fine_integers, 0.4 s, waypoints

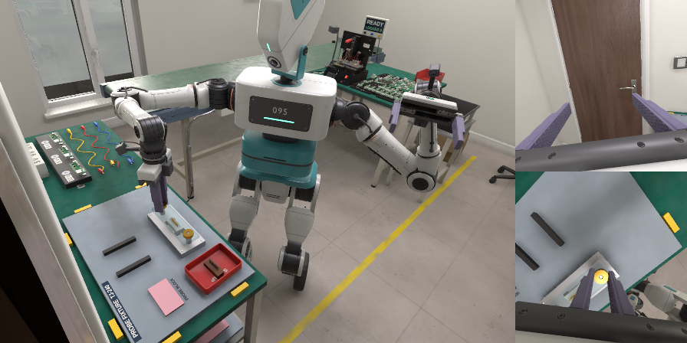R 433 -294 70, 0 0 -100, -99 -11 0, 27. L 371 363 405, 98 -20 -7, -19 -98 2, 128. Base. Camera 1069 112 716, -80 -15 -58, -23 97 7
43280,-29350,7010,-23360,20979,8,2690,37100,36279,40525,21887,-1976,20362,12800,0,0,0

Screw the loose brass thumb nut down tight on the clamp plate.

43262,-29335,7109,-23199,21156,10,6990,37002,36376,40552,21886,-1974,20362,12800,0,-3,0
